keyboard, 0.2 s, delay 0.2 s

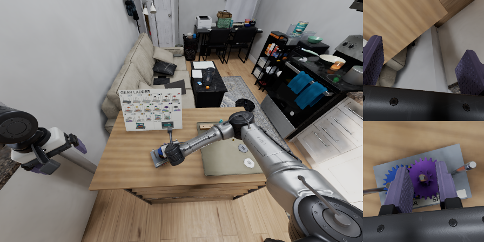R -74 632 346, -25 71 66, 93 0 36, 31. L -378 375 161, 0 100 0, -77 0 -64, 94. Base. Head -40 50. Camera 751, 0 77 64, 100 0 0

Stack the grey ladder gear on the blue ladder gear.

R> d26 r5 s5 e1 z19
